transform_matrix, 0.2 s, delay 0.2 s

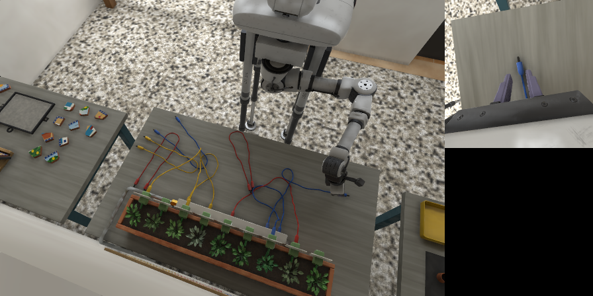R 587 401 43, -5 43 -90, 99 12 0, 29. Base. Camera 1095 82 1169, -43 -18 -89, -33 94 -3
matrix: -0.103 0.993 -0.052 0.587 0.897 0.116 0.428 0.401 0.431 -0.003 -0.902 0.043; gripper: 0.029
base: 0.000 0.000 0.000

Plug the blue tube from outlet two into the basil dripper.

matrix: -0.103 0.993 -0.051 0.588 0.896 0.115 0.428 0.418 0.431 -0.002 -0.902 0.017
